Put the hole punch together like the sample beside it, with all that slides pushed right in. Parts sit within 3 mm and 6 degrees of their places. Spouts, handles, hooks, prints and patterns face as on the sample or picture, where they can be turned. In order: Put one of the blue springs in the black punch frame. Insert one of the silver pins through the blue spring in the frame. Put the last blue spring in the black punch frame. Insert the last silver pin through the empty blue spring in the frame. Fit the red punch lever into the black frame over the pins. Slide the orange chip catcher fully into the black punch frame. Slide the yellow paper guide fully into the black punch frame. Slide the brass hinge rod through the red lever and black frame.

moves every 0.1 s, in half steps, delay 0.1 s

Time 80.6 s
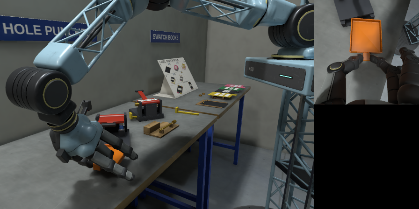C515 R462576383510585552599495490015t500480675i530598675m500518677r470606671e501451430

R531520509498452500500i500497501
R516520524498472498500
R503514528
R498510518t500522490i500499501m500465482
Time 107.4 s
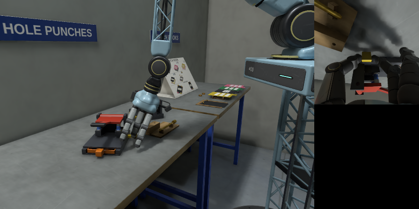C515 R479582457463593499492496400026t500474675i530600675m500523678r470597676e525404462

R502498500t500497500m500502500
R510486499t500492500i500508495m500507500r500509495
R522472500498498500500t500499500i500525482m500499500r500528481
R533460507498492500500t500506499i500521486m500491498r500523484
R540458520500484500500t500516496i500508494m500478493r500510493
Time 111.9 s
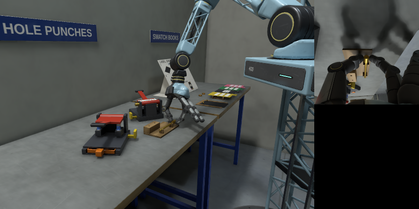C515 R522583495489595471584494447013t500480676i530625657m500516679r470625657e581420547

R500498500t500514494i500496503m500477489r500496503
R500486500t500523489i500493506m500464480r500493506
R500470498t500525487i500493506m500462477r500493506
R498458496500504500500t500526487i500492506m500461477r500492506
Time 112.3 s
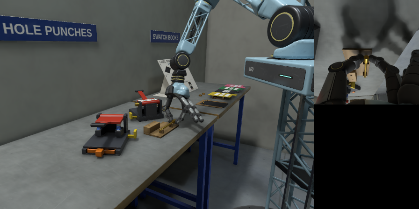C515 R522581495489595471584494447009t500482675i530620661m500514678r470620661e584418546

R497452492500510500500i500492506r500492506
R488456475498526502500t500525488i500492506r500492506
R482464458498540502500i500492505r500492505
R480474454498542502500i500492505r500492505
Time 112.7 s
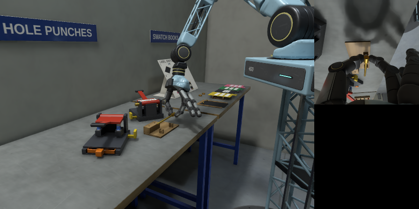C515 R520572491484595473576494435009t500482675i530611668m500514677r470611668e582407537

R481484462500534502500
R487488469500528502500i500493504r500494503
R487488469498528502500
R487488467500528502500r500495502
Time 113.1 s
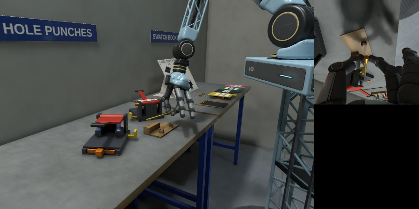C515 R516568483476594477555493416009t500482675i530602674m500514677r470602673e569396519

R487490467500526500500i500497501r500495502
R485492465500528500500r500495502e453476419
R485494465500528502500i500497501r500496502e457482424
R485494465500528502500i500496501e462484428
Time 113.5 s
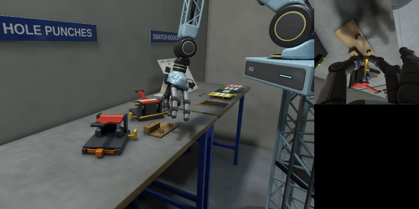C515 R513567476472594481538493408009t500482675i530598675m500514677r470597675e559390502

R483494464500528502500e466488433
R482498460500534502500e462492430
R480502454500538502500e458498430
R480504450502538502500e458502430
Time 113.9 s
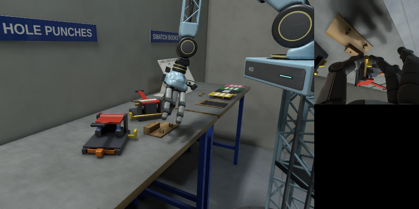C515 R509566467467594490511493401009t500482675i530594676m500514677r470595676e551389488

R482504456502532502500e464500428
R485502465500522500500e472500435
R492500479500512500500e485500463
hold
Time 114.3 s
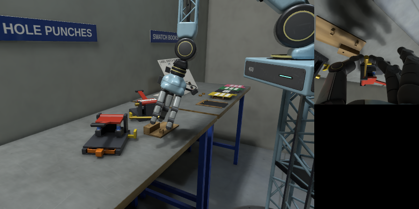C515 R505567460465594496494494400009t500482675i530594676m500514677r470595676e545389475

R502500500
hold
hold
hold
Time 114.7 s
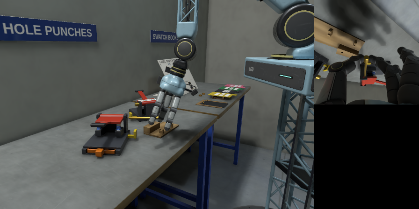C515 R506567460465594496493494400009t500482675i530594676m500514677r470595676e544389475

R496502504500502504500
R491504505499502506500
R489502505498502504500
R490500503
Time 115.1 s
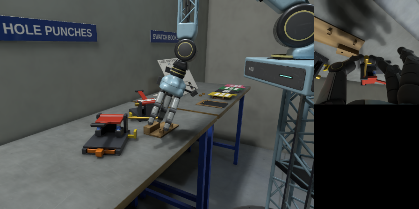C515 R504568461463593496493493400009t500482675i530594676m500514677r470595676e544390477

R488498501
R486500501
R486500503
R482498502
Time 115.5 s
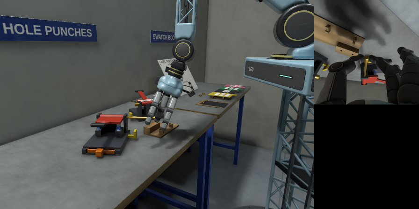C515 R502568461463593496492492401009t500482675i530594676m500514677r470595676e543390477

R478498502
R478500502502500502500
R482500502
hold
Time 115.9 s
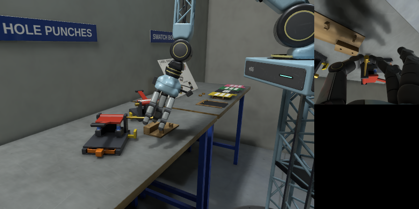C515 R500568461463593496492493401009t500482675i530594676m500514677r470595676e543391476

hold
hold
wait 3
R484498503
R476498502
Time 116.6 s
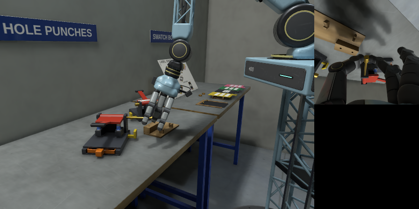C515 R499568461463593496492493401009t500482675i530594676m500514677r470595676e543391476

R470500503
R466500503
R463500505
R463498505
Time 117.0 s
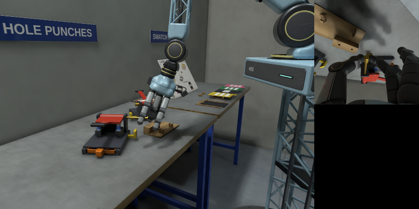C515 R493568462463593496492493401009t500482675i530594676m500514677r470595676e542391475

R464498503
R462498503
R461500505
R461500507
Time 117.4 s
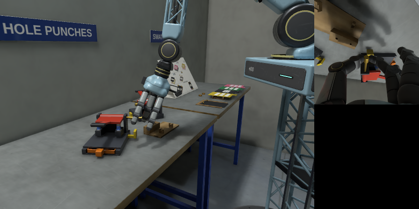C515 R487568462463593496492493401009t500482675i530594676m500514677r470595676e540392474

R463498505
R464498503
R462498503
R464498503
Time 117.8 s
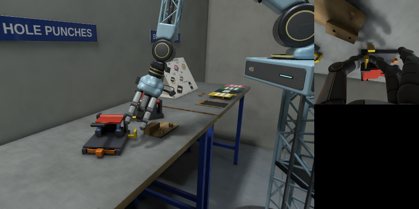C515 R482568463463593496492493401009t500482675i530594676m500514677r470595676e539393474

R464498503
R468500503
R472500503
R476500504
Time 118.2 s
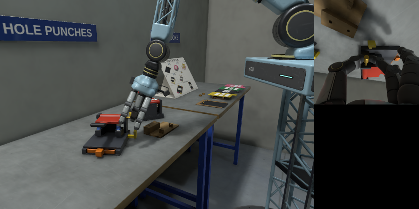C515 R477568463463593496492493401009t500482675i530594676m500514677r470595676e537394473

R478498502
R478498502
R478500502
R480500502
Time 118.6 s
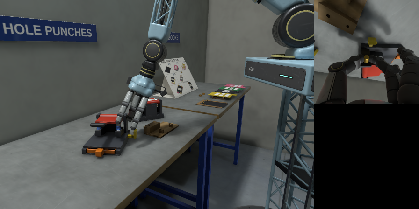C515 R474568463463593496492493401009t500482675i530594676m500514677r470595676e537395473

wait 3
R490498501
hold
hold
R494500501t500513495m500479491
R498500502t500499500m500499500
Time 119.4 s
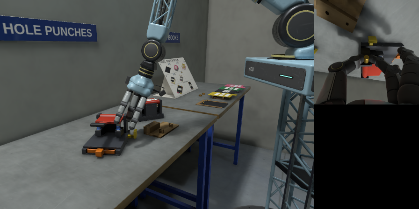C515 R474568463463593496492493401009t500482675i530594676m500514677r470595676e537395473

Rm500501500
R498500500
Rt500499500
R502498500i500502499m500500499r500502499
R512490499t500495500i500504498m500505500r500504498
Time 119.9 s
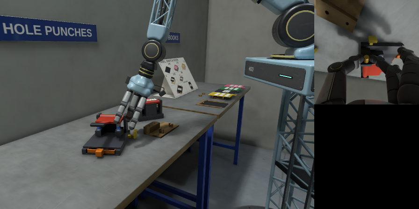C515 R474567463462593496492493401014t500480675i530595676m500517678r470595676e537395473

R526476498t500497500i500511495m500504500r500511494
R541458496t500495500i500512494m500506500r500513493
R547442496t500493500i500518490m500507500r500516490
R547432494t500490500i500517489m500509500r500515490
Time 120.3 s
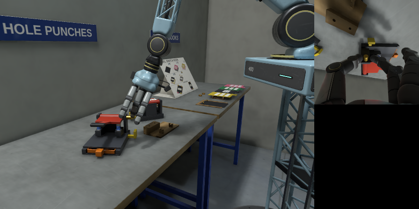C515 R482557463462592497492493401028t500473675i530612667m500524678r470611668e546387471

R547430494t500489500i500514490m500510500r500513490
R537442495i500508493r500510492
R524462498t500496500i500505495r500507494
R510482499
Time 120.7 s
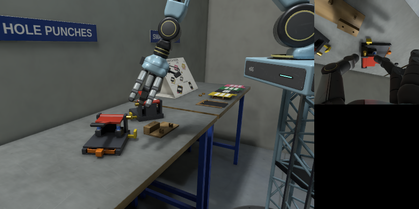C515 R489547462462592497492493401044t500465675i530622659m500532678r470622659e560377469

Ri500503498
R500500500
hold
Rr500501500
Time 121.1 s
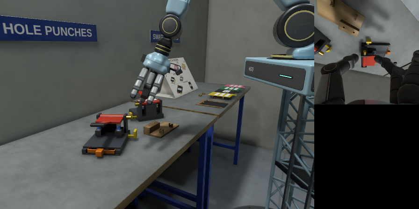C515 R490546462462592497492493401045t500465675i530625657m500533678r470624657e561377468

hold
hold
hold
hold
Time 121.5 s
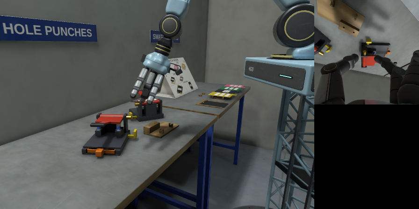C515 R490546462462593497492493401045t500465675i530625657m500533678r470625657e561377468

hold
hold
hold
hold
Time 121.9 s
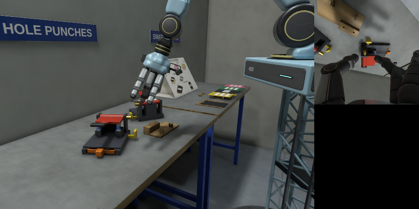C515 R490546462462593496492493401045t500465675i530625657m500533678r470625657e561377468

hold
hold
hold
hold
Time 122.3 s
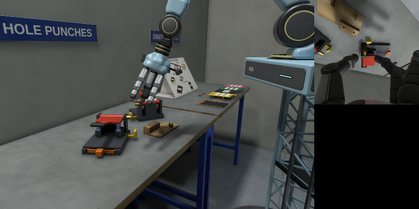C515 R490546462462593496492493401045t500465675i530625657m500533678r470625657e561377468

done
